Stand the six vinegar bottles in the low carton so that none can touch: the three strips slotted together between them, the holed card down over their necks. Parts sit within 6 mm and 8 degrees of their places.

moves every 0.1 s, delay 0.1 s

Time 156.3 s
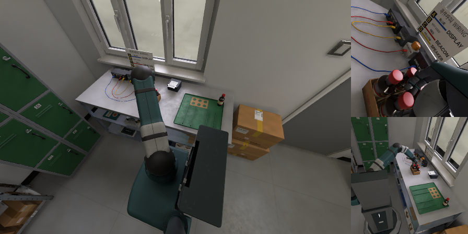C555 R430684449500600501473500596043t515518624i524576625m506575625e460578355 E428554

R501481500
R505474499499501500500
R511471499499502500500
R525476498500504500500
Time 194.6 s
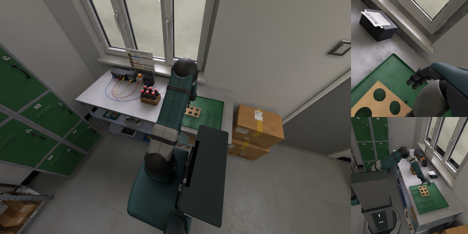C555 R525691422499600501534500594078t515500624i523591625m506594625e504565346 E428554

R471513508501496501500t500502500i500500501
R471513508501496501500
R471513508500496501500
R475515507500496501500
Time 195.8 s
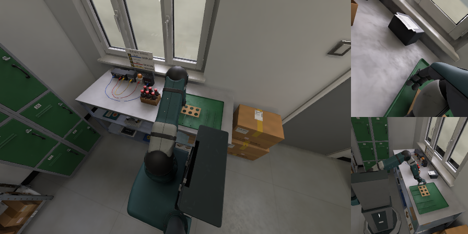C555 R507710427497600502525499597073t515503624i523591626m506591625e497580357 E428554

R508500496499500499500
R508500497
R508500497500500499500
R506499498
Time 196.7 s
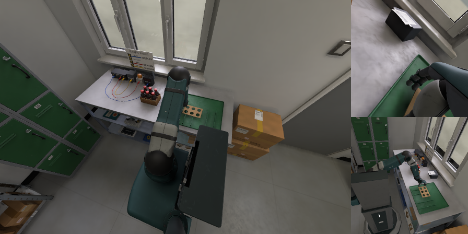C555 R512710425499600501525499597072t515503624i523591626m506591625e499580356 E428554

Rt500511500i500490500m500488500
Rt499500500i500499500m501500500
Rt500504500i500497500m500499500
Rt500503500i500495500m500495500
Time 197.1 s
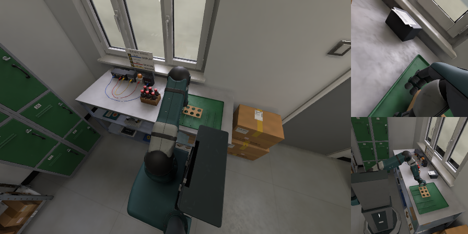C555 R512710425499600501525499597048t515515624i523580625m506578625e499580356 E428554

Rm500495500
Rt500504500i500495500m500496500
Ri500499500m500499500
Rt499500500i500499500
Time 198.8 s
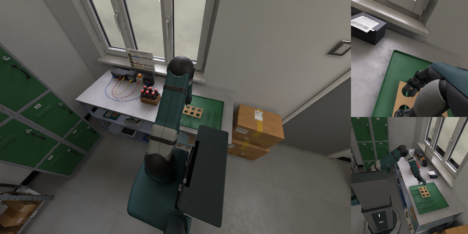C555 R514693417470595508566515574037t515521624i523573625m506573625e500564346 E428554

R507501489499534519500
R506501489499535518500
R506500490499535518500
R506500490498535517500
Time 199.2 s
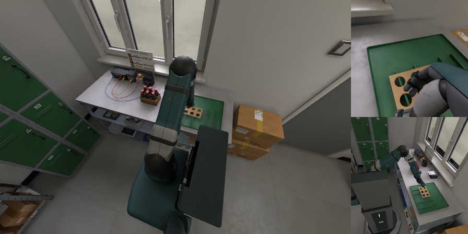C555 R516693413453584527586538534037t515521624i523573625m506573625e502563344 E428554

R506501489498536516500
R505501489498536515500
R504500489498536515500
R503500490497536514500
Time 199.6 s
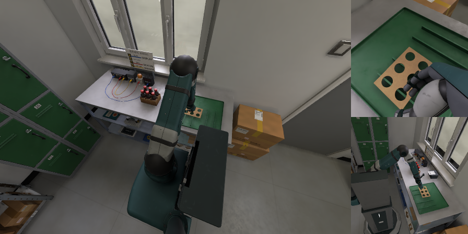C555 R518692410454573550580559487037t515521624i523573625m506573625e503561343 E428554

R503500490497537513500
R503500490497537512500
R502500490496537511500
R501500491496535510500
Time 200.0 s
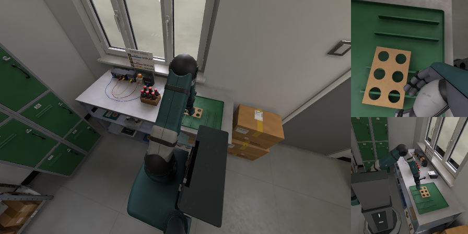C555 R520692406473568568549570449037t515521624i523573625m506573625e502560342 E428554

R501499493496532508500
R501499495497526506500
R501500497497518504500
R501500498498510502500
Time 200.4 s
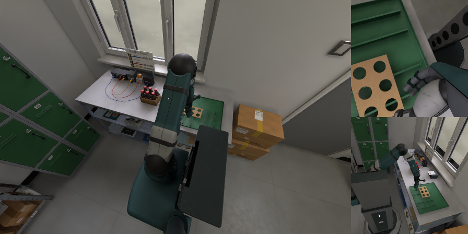C555 R521692403498570571512571431037t515521624i523573625m506573625e501559342 E428554

hold
hold
R500508502499500501500t500502500i500498500m500498500
R500517504497500501500t500505500i500495500m500495500
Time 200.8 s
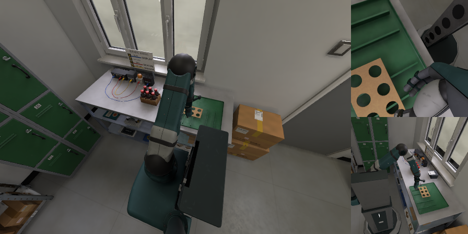C555 R522692402503571570504570429037t515521624i523573625m506573625e501560342 E428554

R501523506495500502500t500505500
R502525506495501502500t500505500i500495500m500495500
R502523505496501501500t500501500i501500500m501500500
R501520504497501501500t500504499i500498500m500498500
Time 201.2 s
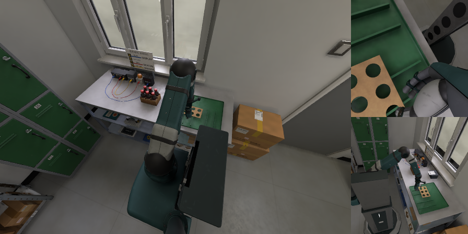C555 R522701404502575566502566425027t515526625i523568625m506567625e503567348 E428554

R500516502498500501500t500503500i500497500m500498500
R500513501t500503500i500498500
R502510503500500500500t500506499i500497499m500497499
R503508506t499500500i500499500m500499500
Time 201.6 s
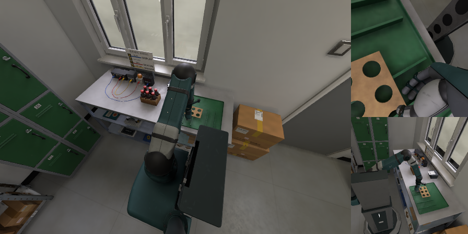C555 R522709405501578563501563422021t515529624i524565625m506565625e504574352 E428554

R503505508t500498500
R503502508m500501501
R502501505
Rm500503501
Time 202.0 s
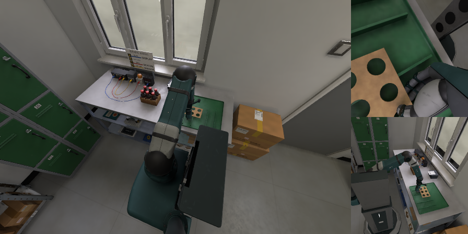C555 R524711409501578563501563422020t515529624i524564625m506563625e505577353 E428554

R500501501m500503501
hold
Rt500504500i500495500m500497501
hold
Rt500504500i500495500m500495500
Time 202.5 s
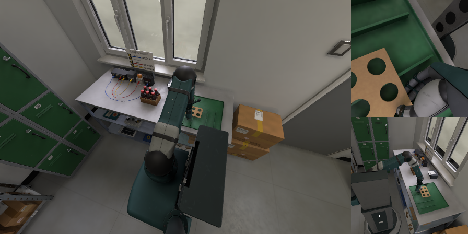C555 R524710409501578563500563422019t515529624i524563626m506563625e505577354 E428554

Rt500504500i500494500m500494500
Rm500494500
Rt500499500i500499499m500495499
Rt500501500i500498499m500499499
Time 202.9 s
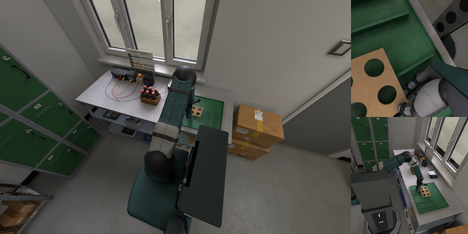C555 R524711409501578563501563422008t515534624i524557626m506556626e505577353 E428554

Rt501510497i499495498m500497498
Rt502519493i498491497m499493496
Rt502523491i497488496m499490495
Rt502520492
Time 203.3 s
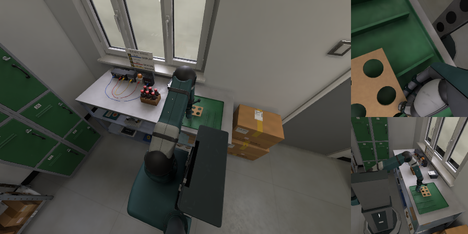C555 R524711409501577563501563423003t515537623i524555625m506554625e504577353 E428554

Rt502518493i498488495
R500500501
R500495503i497486494m500494497
R500488505t502514494i498492497
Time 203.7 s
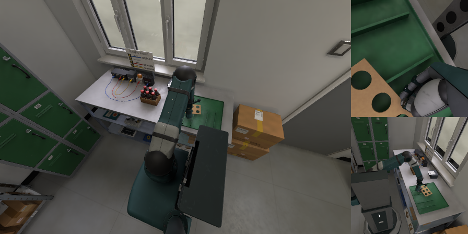C555 R524710409501577563501563423000t516543621i523551624m506550623e504577353 E428554

R500483507
R500482507500499500500
R501483507
R501482507t500495502i500502501m500502501
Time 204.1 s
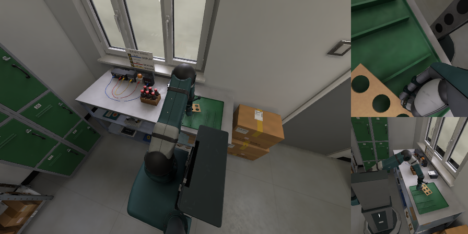C555 R524704411501577563501563423000t516544621i523550624m507550623e503574352 E428554

R500479506t501504499i499498499m499498499
R500476505t501513495i498493497m499494497
R500471502t502517493i498491496m499492496
R499468499502500499500
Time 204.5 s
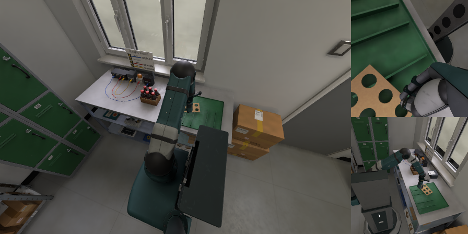C555 R524696414501577563501563423000t516544622i523551624m506550623e502569349 E428554

R498478498
R499492499m499493497
R500500500500500500500
hold
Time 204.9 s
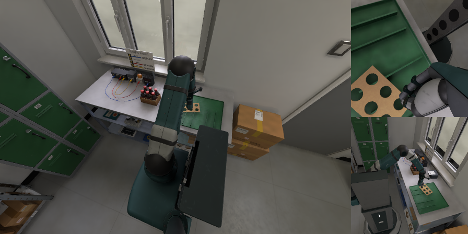C555 R523687414501576565502565424000t516545621i524551624m505549623e501563345 E428554

Rt501505498i498496499m501498499
R500502500t500502499i499497499m501500500
R501511500t499496500i500502500m501505501
R501519500500501500500t499488502i501510501m501512502
